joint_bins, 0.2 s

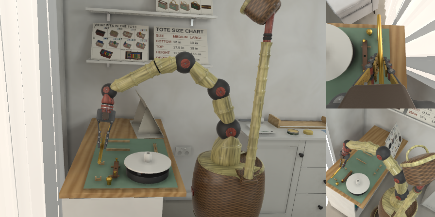R joints 5 19 25 75 24 59 -111, 699 41 151, 9 34 -94, 99 4 11, 15. Torso joints 107. Camera 538 1411 714, -10 -96 -26, -99 9 5

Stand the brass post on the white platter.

119 108 127 140 104 123 140 15 128
